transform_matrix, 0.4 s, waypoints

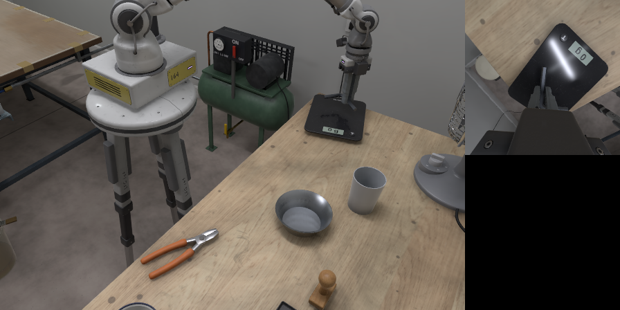R 529 363 63, 4 -4 -100, -62 -78 0, 10. Camera 824 -633 670, -45 61 -65, 80 60 0
matrix: 0.782 -0.622 0.039 0.529 -0.621 -0.783 -0.037 0.363 0.054 0.005 -0.999 0.063; gripper: 0.010

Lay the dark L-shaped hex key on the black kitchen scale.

matrix: 0.784 -0.620 0.036 0.528 -0.619 -0.785 -0.031 0.367 0.047 0.002 -0.999 0.032; gripper: 0.000
